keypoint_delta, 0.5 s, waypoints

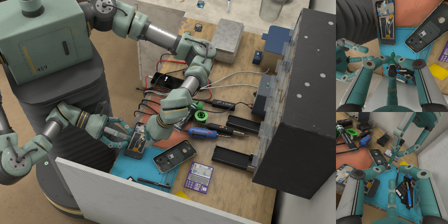R -132 1113 673, 91 34 -22, -23 0 -97, 36, tips 0 -26 146, 23 13 147, -22 12 146. L -47 1102 656, -33 94 8, 93 31 19, 7, tips 0 14 146, 10 -5 147, -8 -3 146. Base. Camera 1259, 1 82 58, 100 -1 0

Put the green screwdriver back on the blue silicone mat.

R564524484502500505500500496t500501500i499500499m500500500 L500500500511504502490497498t500472482i479519482m519518483 B500500500
